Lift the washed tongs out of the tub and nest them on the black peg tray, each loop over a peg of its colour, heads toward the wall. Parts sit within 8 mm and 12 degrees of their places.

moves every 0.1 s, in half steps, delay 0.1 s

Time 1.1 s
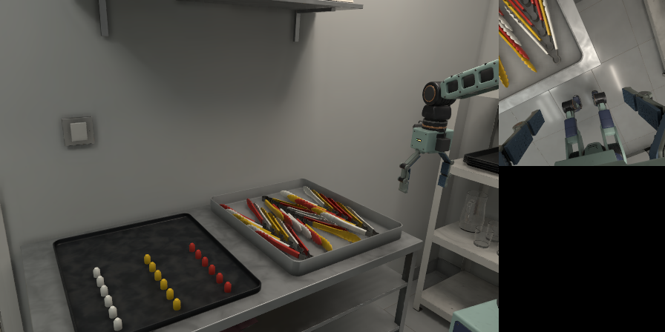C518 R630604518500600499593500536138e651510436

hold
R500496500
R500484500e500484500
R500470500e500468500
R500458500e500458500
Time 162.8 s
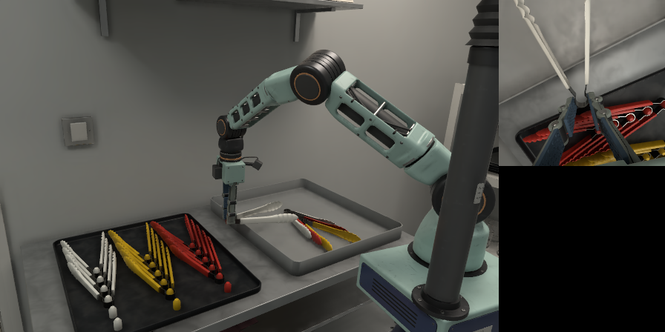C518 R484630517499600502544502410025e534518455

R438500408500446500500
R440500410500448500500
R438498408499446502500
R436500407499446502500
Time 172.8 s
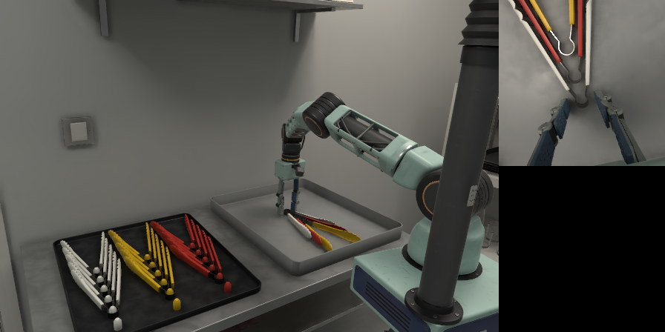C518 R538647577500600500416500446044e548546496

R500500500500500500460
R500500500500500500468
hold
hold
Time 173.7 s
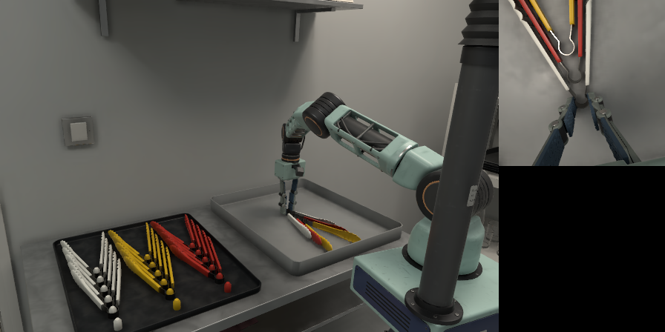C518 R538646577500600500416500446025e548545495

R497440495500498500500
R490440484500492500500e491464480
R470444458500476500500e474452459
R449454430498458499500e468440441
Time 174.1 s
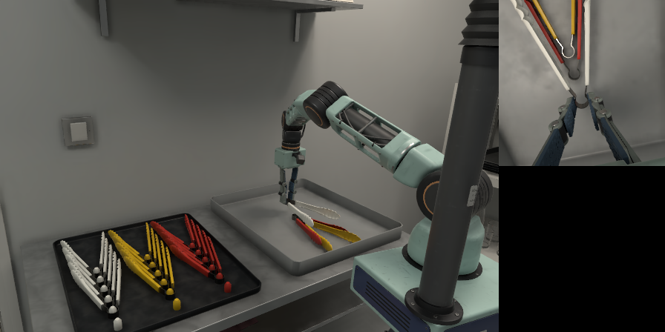C518 R535633573499600500421500439025e546536489

R439474414498450499500
R435492409498446499500
R434500407498446499500
R432498406498444499500
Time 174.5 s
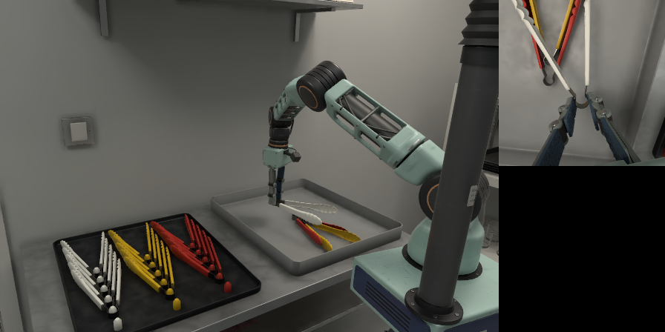C518 R521630553500600500451500413025e540524475

R436498407500446500500
R435500409499446502500
R432500406497446500500
R434500407498446499500
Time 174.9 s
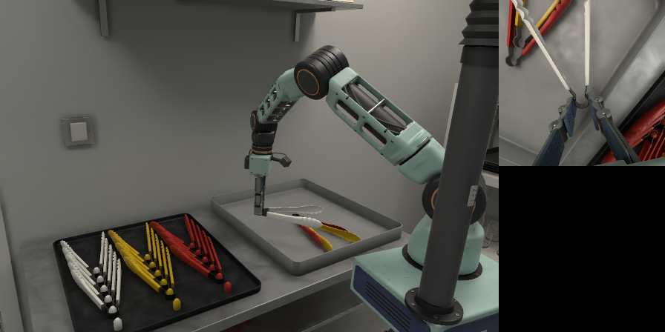C518 R507630533500600500490500400025e537516463

R436500407500446500500
R434500407500446500500
R435500409498448499500
R434500407498446499500
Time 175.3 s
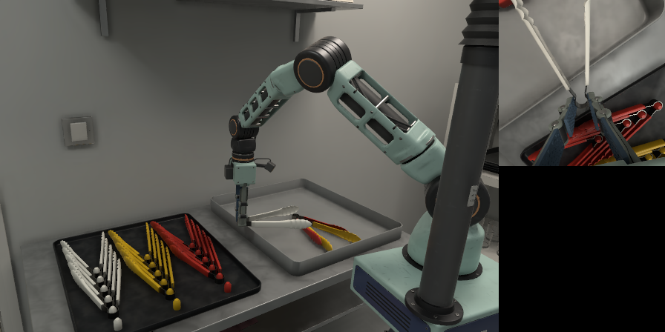C518 R493630513500600500531500405025e535512452

R435500409497446500500
R435498406499446502500
R435498409500446500500
R435500409500446500500
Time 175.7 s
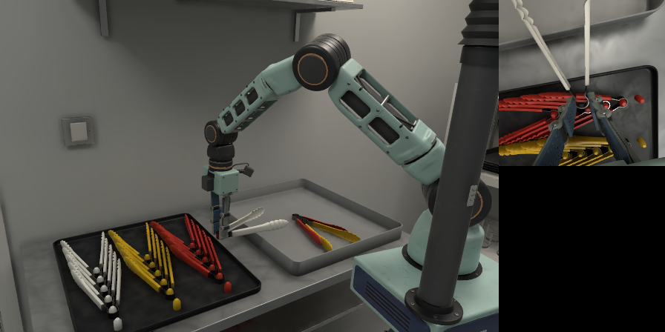C518 R477630490500600500571500429025e534511444

R432502406500446500500
R434500407499446502500
R435498406499446502500
R435500406500446500500e479520462
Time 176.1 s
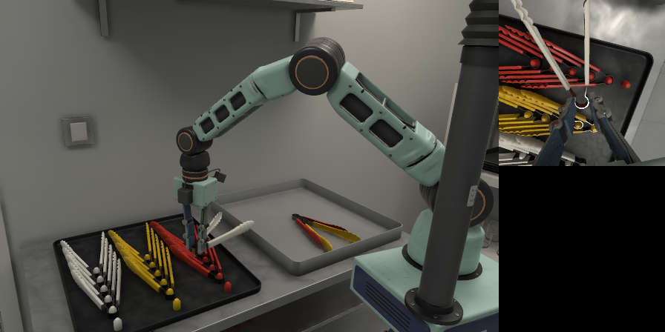C518 R465630472500600499591500459025e530513437

R435500406500446500500
R434500407500446500500
R434500407499446502500
R435500409499446502500
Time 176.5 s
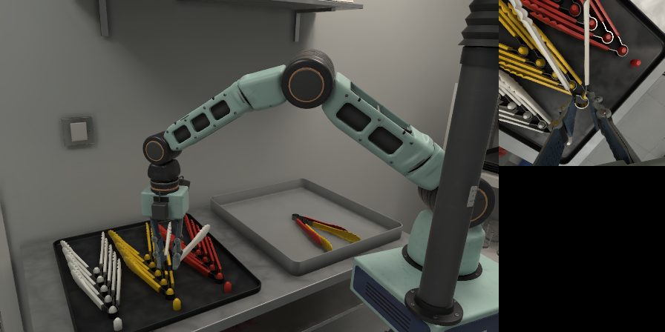C518 R450630451501600500600499499025e525519430

R437502410499446502500
R438506411500448500500
R442514419502454501500
R450520431500460503500
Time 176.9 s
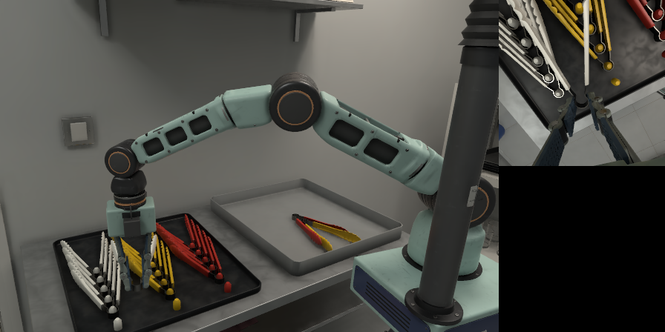C518 R437631432501600500593499537025e518531424

R467524452499472502500
R480524474499484502500
R490516487499492502500
hold
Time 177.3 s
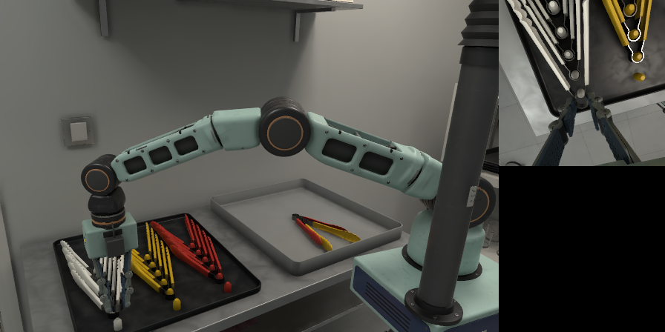C518 R432636425501600500586500551025e515539422

R500500500
hold
R502504501
R502516501
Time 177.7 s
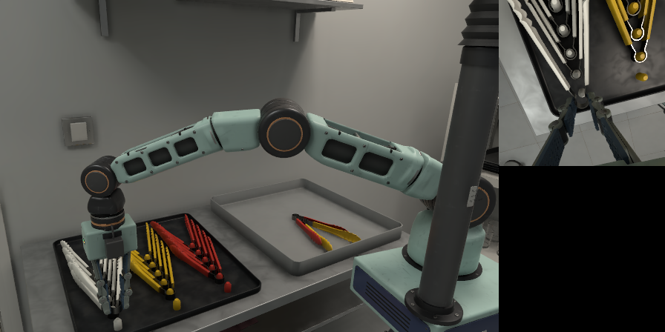C518 R432636425500600500586500551025e515539422

R502530501501500498500
R500540500
R500542500
R500534500
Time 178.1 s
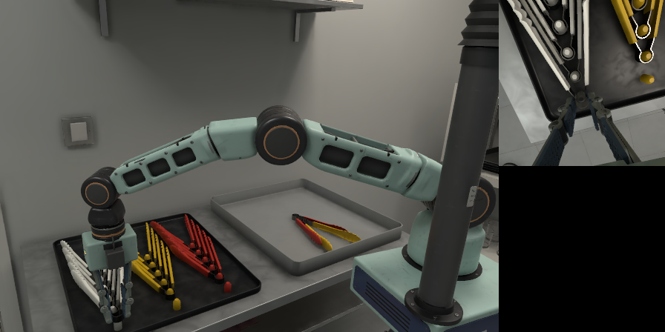C518 R432644425501600500586499551025e513543422

R500526500
R500514500
R498504499
hold
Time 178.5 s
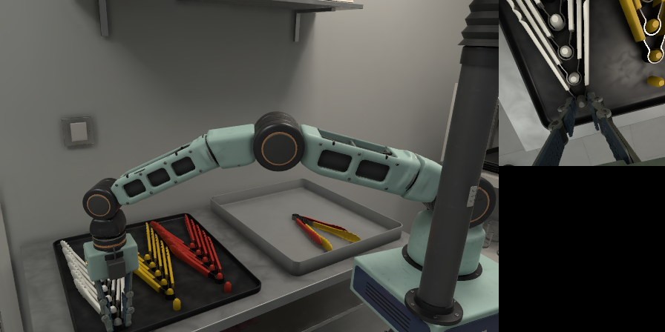C518 R432648425501600500586499551025e513545422

hold
R500500500500502500525
hold
hold
hold
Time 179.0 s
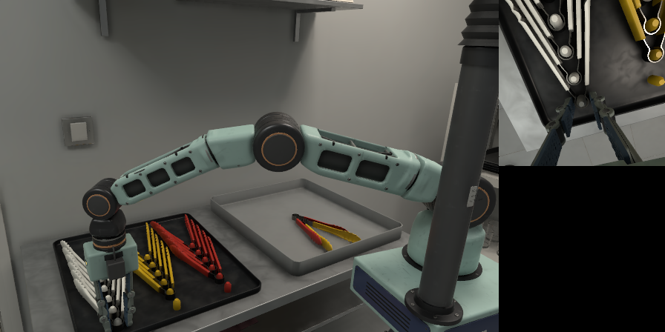C518 R432648425501600500586499550044e513545422

hold
hold
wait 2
R500482500
R502460501
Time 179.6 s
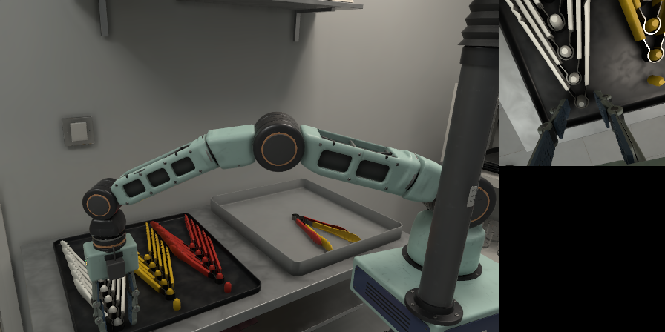C518 R432647425501600500586499550050e513544422

R508438509500504500500
R519430521500512500500
R536436545500528500500
R554454567500544500500
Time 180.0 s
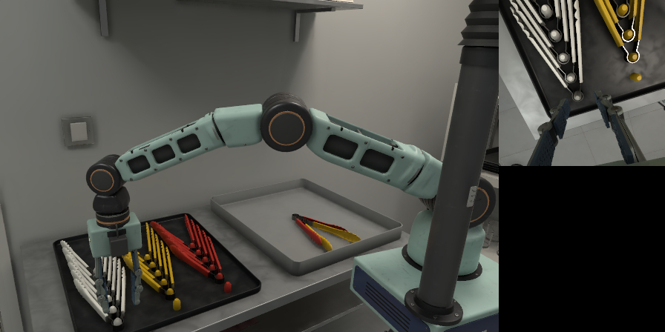C518 R436633430501600500591499541050e518532424

R565476581500552500500
R569492587498552499500
R570498588500554497500
R567500586501554498500
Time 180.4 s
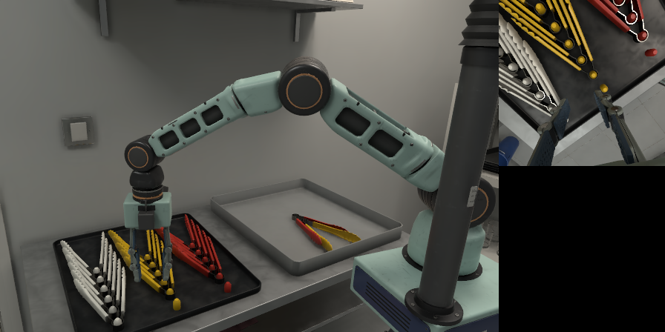C518 R450630448500600499600500502050e526518430

R568500584500554500500
R571500587500554500500
R569500587500554497500
R567500586500552497500e516484518
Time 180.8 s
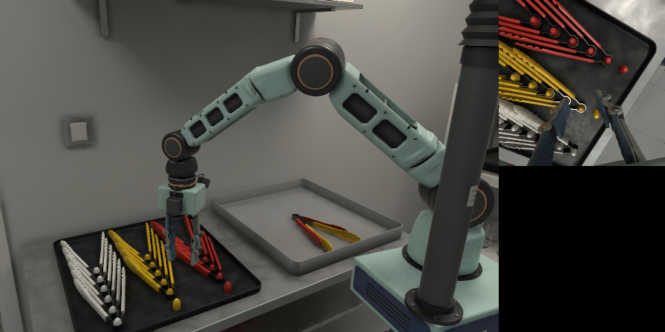C518 R466629467500600499592500461050e531511435

R567500586501552498500
R570500585500554500500
R569500587500554500500
R569500587501554498500
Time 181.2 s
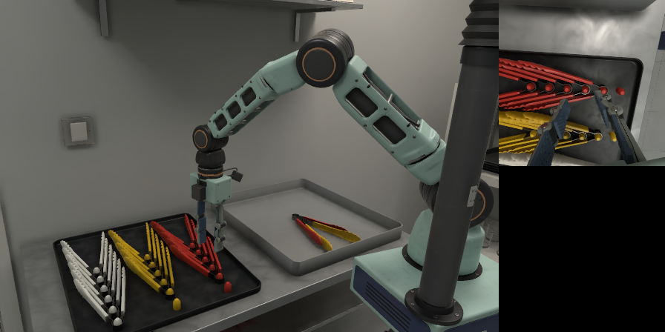C518 R480629486499600499570500428050e535508440

R569502587501554498500
R569500587500554500500
R569500587500552500500
R570500585501552498500
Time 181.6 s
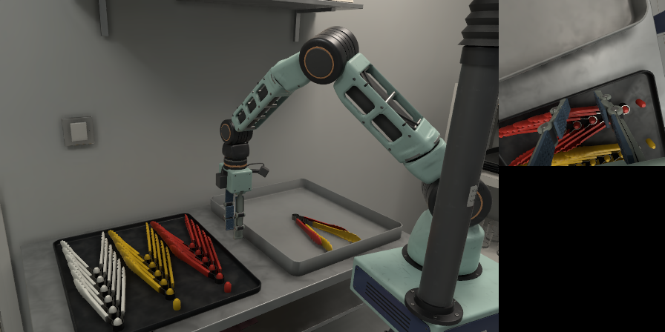C518 R495629505499600499535500406050e538508448

R570500585501554498500
R567500586500554500500
R567500586500554500500
R570500588501554498500
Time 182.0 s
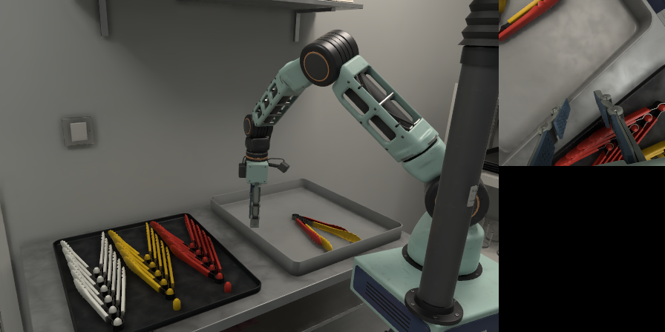C518 R510629524499600500494500400050e540510457

R568500584501552498500
R569500587500554500500
R570500585500554500500
R570502588500554500500
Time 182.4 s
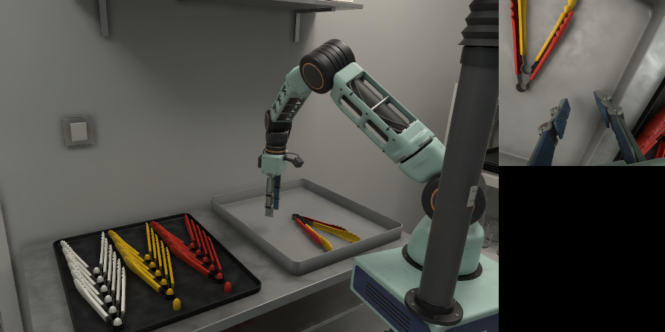C518 R525629543500600499455499411050e541516468

R569502587503552500500
R568506584501552498500
R559514574500546500500
R549522563502540501500
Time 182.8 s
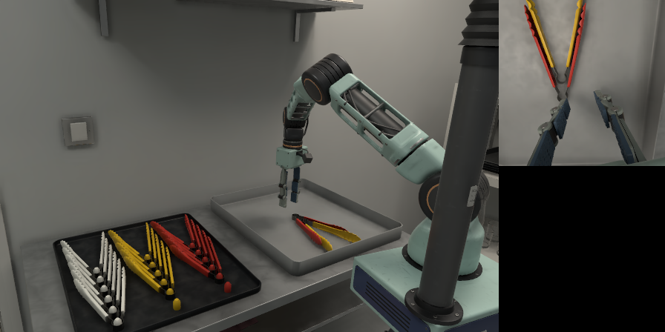C518 R540631560500600499425499434050e545524481

R536524545503528500500
R521524525501516498500
R508516512
R502506504502502501500
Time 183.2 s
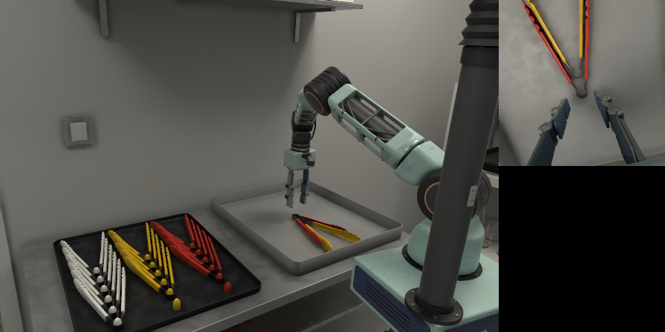C518 R545636567500600500416500446050e547530487

hold
hold
R497528497
R497554497
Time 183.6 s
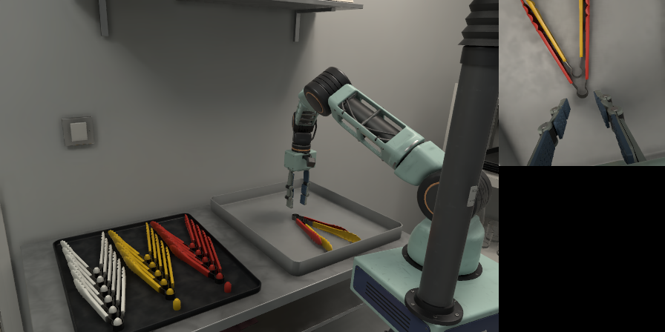C518 R545638567500600500416500446050e547531487

R498560499e487536510
R500542500e489528507
R500524500e496514505
hold
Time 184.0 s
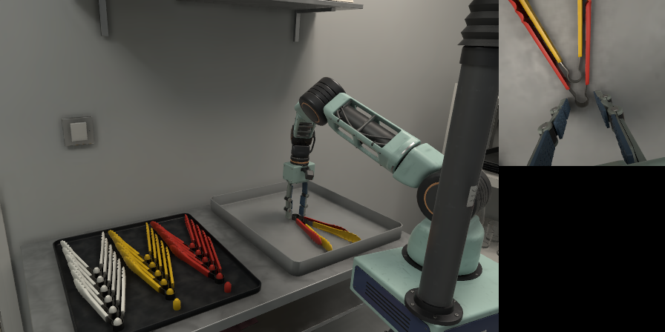C518 R545647567500600500416500446050e545537489

hold
hold
R500500500500500500460
R500500500500500500460
R500500500500500500460
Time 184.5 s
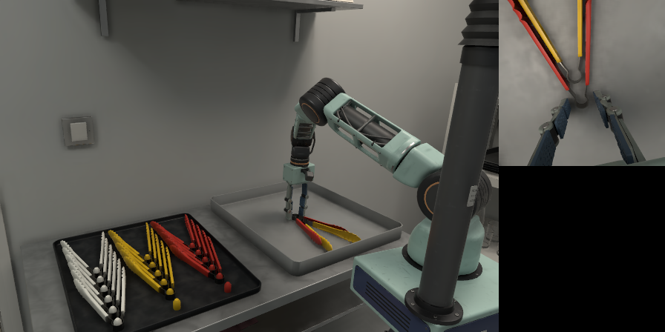C518 R545648567500600500416500446037e545537489

R500500500500500500463
hold
hold
hold
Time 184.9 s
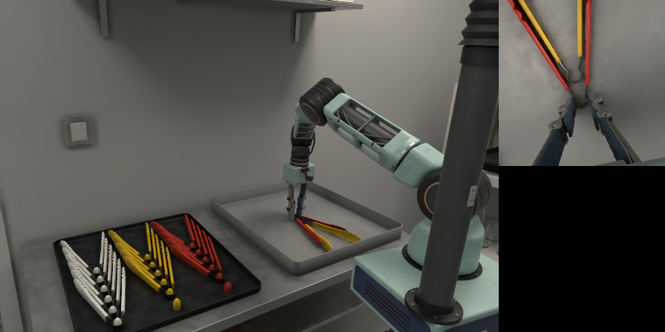C518 R545648567500600500416500446025e545537489

hold
R500478500
R500454500
R498440493500496500500
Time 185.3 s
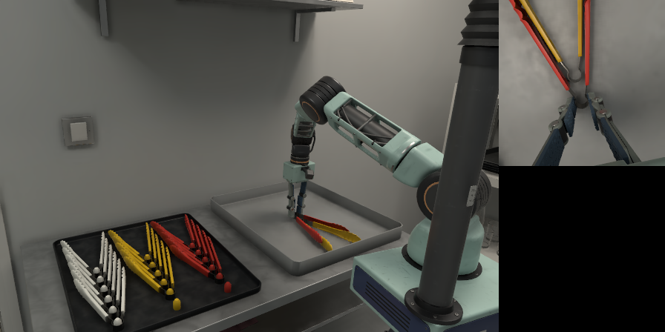C518 R545643567500600500416500446025e545534488

R493440484498488499500
R481444464498470499500
R471456443500454500500
R465472433500444500500
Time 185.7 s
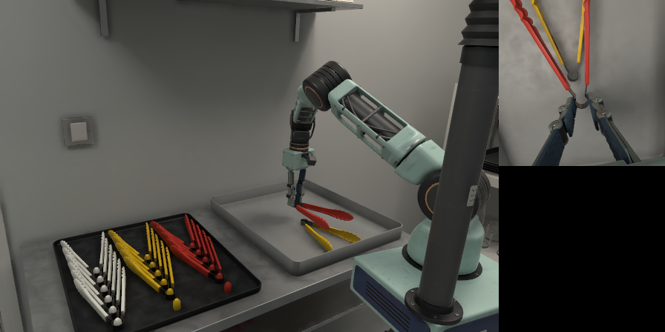C518 R541631560499600501429500429025e545523480

R463488431498444499500
R465496433498444499500
R464500430498442499500
R466500431498442499500
